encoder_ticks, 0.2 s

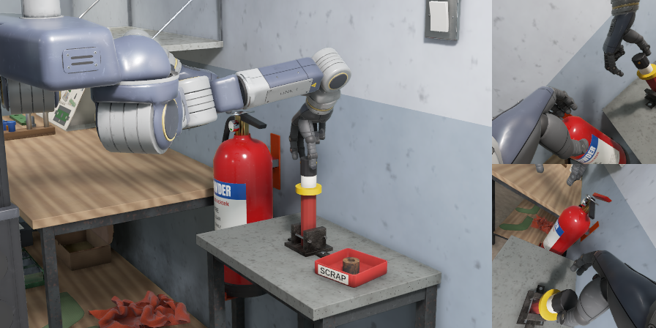R joints -39 85 77 50 -41 -88 -76, 622 37 202, 1 0 -100, 37 93 0, 74, tips 14 -1 124, 24 87 125, 6 87 125, -10 40 66, -21 40 60. L joints 71 83 -76 116 57 -59 32, 526 249 282, 34 2 -94, -91 24 -33, 56, tips 15 -11 124, 21 -82 125, 4 -82 125, -12 -83 122, -28 -85 109. Torso joints 560. Base. Camera -449 -1202 620, 57 78 -25, 80 -60 -2
1602,3015,2919,2617,1577,1050,1182,74,14,-1,124,24,87,125,6,87,125,-10,40,66,-21,40,60,2861,2997,1187,3365,2693,1373,2415,56,15,-11,124,21,-82,125,4,-82,125,-12,-83,122,-28,-85,109,560,0,0,2048

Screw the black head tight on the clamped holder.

1566,3009,2916,2659,1579,1039,1184,69,20,3,124,24,87,125,6,88,125,-10,40,66,-21,40,60,2860,2997,1186,3363,2693,1374,2415,56,15,-11,124,21,-82,125,4,-82,125,-12,-83,121,-27,-85,109,560,0,0,2048
